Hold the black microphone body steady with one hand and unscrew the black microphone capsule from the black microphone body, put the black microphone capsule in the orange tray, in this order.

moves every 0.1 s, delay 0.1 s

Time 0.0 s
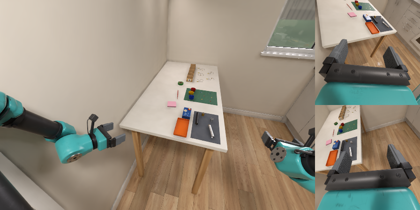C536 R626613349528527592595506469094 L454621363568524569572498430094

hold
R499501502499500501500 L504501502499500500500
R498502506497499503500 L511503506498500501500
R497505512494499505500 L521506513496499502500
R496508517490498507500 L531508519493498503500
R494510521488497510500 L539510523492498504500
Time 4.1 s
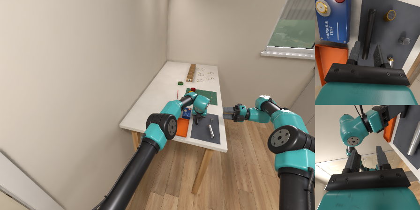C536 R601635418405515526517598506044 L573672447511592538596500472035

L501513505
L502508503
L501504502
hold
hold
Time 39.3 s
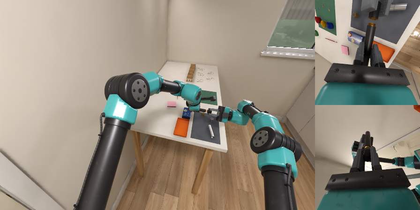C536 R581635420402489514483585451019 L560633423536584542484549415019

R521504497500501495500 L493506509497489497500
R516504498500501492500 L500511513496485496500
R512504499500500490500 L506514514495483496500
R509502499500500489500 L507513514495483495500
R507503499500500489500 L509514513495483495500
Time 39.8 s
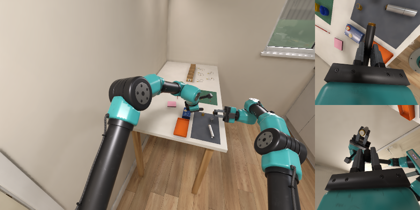C536 R589637419401503515496587451019 L560639430531584544511543410019

R505503499500499490500 L509513513495483495500
R504503499500499490500 L510513513495482495500
R503502500500500489500 L509513513496482495500
R502502500500500489500 L509514513496483495500
R501502500500499489500 L509514513495483495500
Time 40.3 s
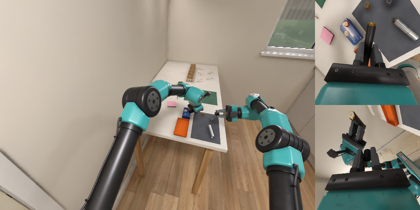C536 R591638419403521514511587451019 L564645436525586545541533415019

R500502500500499489500 L509514512495483495500
R500501500500499489500 L510514511495483495500
R501501500500499490500 L509514512495483495500
R501502500500499490500 L509515511495483495500
R500502499500499489500 L508516511496482495500
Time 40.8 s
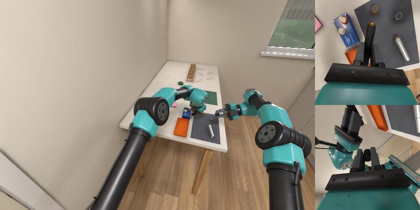C536 R592639419409539513529583452019 L569653443519588543569520430019

R500502500500499489500 L508517510496482496500
R501502500500499490500 L507518509495483496500
R501502500500499490500 L506518507495483495500
R501501500500499489500 L505519506495483495500
R501501500500499489500 L504521504495483495500
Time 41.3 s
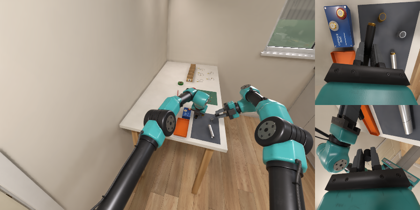C536 R592640419419558511547575453019 L573664448513591540591506458019

R501502500500499489500 L502523503497487496500
R501501500500499489500 L501523502498491497500
R501501500500498490500 L500521501
R502501500501498490500 L500517500
R502501500501499490500 L500511500500499500500
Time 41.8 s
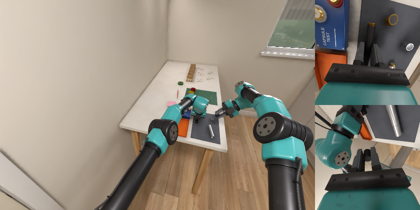C536 R593641419431572510562565456019 L574675449511592538596500471019

R501501500501498489500 L500507500500499500510
R501502500501498489500 L500502500500500500504
R501501500501498490500
R502501500502498490500
R501501500502497490500 L500500500500500500509
